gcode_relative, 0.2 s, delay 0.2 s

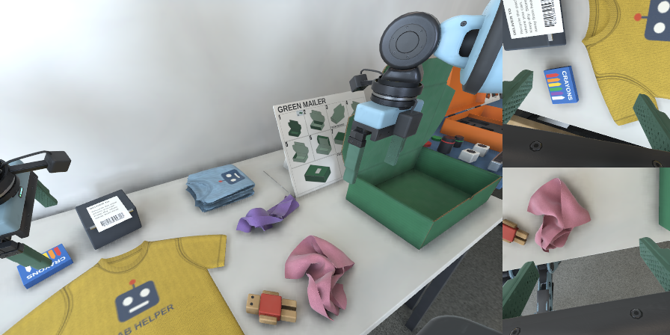R 423 -442 1046, 0 0 -100, 0 -100 0, 110. L 658 97 967, 32 -12 -94, -93 14 -34, 110. Base. Head -32 32. Camera 207 -47 1283, 73 -45 -52, -52 -85 0

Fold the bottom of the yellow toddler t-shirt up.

T2 G91 G1 X-10.7 Y11.2 Z-2.1 A1.5 B5.2 C2.3 S110.0
